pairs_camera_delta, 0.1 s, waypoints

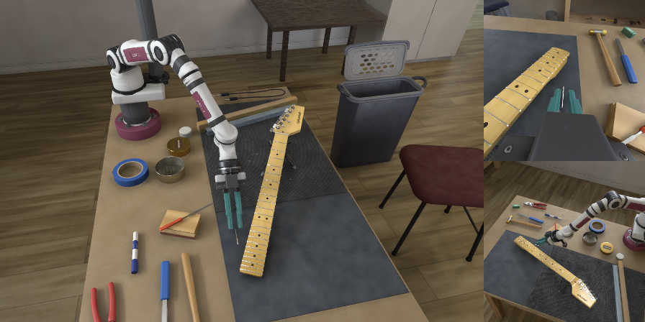R -18 172 927, 11 99 -6, -99 10 -12, 14. Camera 1637, 0 -75 -66

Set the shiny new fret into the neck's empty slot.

position x=+0 y=+1 z=+1
